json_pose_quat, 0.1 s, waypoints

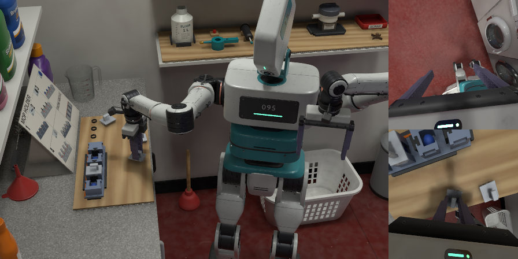R 160 -492 41, 0 0 -100, -99 14 0, 30. L 326 181 282, 0 0 -100, 0 -100 0, 128. Base. Camera 1597 22 1312, -78 -15 -61, -19 98 -1
{"right": {"position": [0.160, -0.492, 0.041], "rotation": [0.001, 0.656, -0.755, -0.001], "gripper": 0.030}, "left": {"position": [0.326, 0.181, 0.282], "rotation": [0.000, 1.000, 0.000, 0.000], "gripper": 0.128}, "base": [0.000, 0.000, 0.000]}

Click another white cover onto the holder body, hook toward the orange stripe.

{"right": {"rotation": [0.001, 0.652, -0.758, -0.001], "gripper": 0.000}, "base": [0.000, 0.000, 0.001]}
